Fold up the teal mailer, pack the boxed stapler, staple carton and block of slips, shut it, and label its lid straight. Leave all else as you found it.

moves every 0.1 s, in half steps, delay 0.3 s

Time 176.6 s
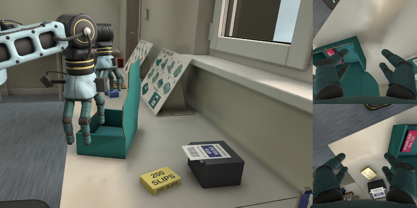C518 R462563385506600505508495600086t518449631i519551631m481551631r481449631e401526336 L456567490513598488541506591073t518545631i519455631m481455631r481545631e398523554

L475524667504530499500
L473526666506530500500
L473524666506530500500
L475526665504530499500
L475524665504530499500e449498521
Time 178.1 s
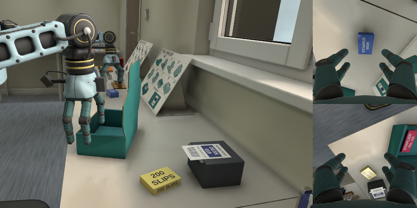C518 R462563386506600505508495600086t518449631i519551631m481551631r481449631e401526336 L443578582508599486585501553073t518545631i519455631m481455631r481545631e363525576

hold
hold
hold
L500498497
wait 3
L499510499500502500500
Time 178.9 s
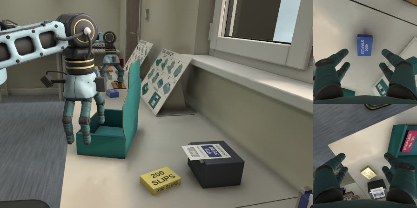C518 R462563386506600505508495600086t518449631i519551631m481551631r481449631e401526336 L443578583508599487585500552073t518545631i519455631m481455631r481545631e363525576

L497526497
L497546497500504500500
L497558497
L497558497
L496554499
L496548499
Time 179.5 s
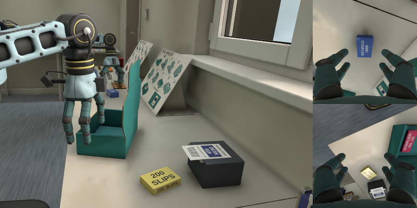C518 R462563386506600505508495600086t518449631i519551631m481551631r481449631e401526336 L443581582508599487586500551073t518545631i519455631m481455631r481545631e363526576

L497542500
L499536499
L499526499
L499516499
hold
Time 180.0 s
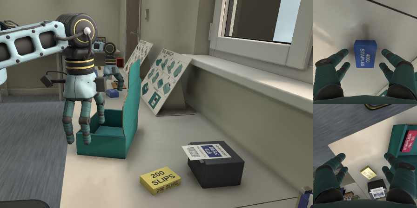C518 R462563386506600505508495600086t518449631i519551631m481551631r481449631e401526336 L443593582507599486586500551073t518545631i519455631m481455631r481545631e364529576

hold
hold
Lt500494500i500505500m500505500r500495500
hold
Lt500495500i500505500m500505500r500495500
Lt500495500i500505500m500505500r500495500
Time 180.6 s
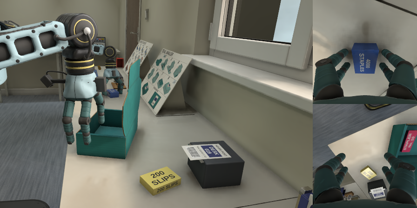C518 R462563386506600505508495600086t518449631i519551631m481551631r481449631e401526336 L443597582508599486586500551073t518545631i519455631m481455631r481545631e364531575

Lt500495500i500505500m500505500r500495500
Lt500495500i500505500m500505500r500495500
Lt500495500i500505500m500505500r500495500
Lt500495500i500505500m500505500r500495500
Lt500495500i500505500m500505500r500495500
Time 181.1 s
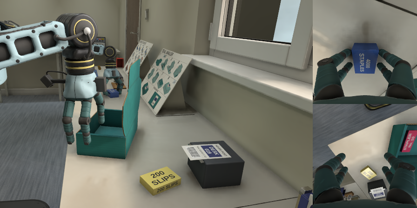C518 R462563386506600505508495600086t518449631i519551631m481551631r481449631e401526336 L443597582508599486586500551058t518537631i519462631m481462631r481538631e364531575

Lt500495500i500505500m500505500r500495500
Lt500501500i500501500m500501500r500495500
Lt500498499i500504499m500504499r500497499
Lt500493499i500511498m500511498r500491498
Lt500488498i500517497m500517497r500485497
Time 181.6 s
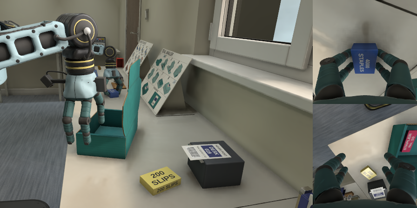C518 R462563386506600505508495600086t518449631i519551631m481551631r481449631e401526336 L443597582508599486586500551047t518531631i519467631m481468631r481532631e364531575

Li500518496m500517496r500483496
Lm500517496
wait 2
L499490499
L499480499
L499460499
L499444499
L500426494
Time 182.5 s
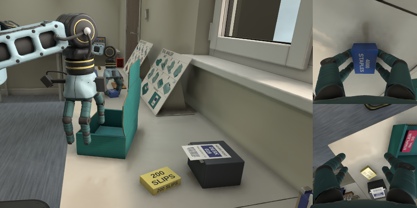C518 R462563386506600505508495600086t518449631i519551631m481551631r481449631e401526336 L443596582508599486586500551044t518529631i519469631m481469631r481530631e364531576

L501418484500498500500e497472503
L506422456500492500500e501474501
L511432425500484500500
L516452391500476500500
L520466367500472500500
